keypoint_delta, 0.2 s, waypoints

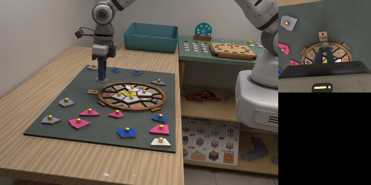R -110 369 1000, -1 100 0, 13 0 99, 11. Camera 447, 3 39 92, 100 -7 0

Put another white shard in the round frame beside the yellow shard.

R531500506513501512491500488
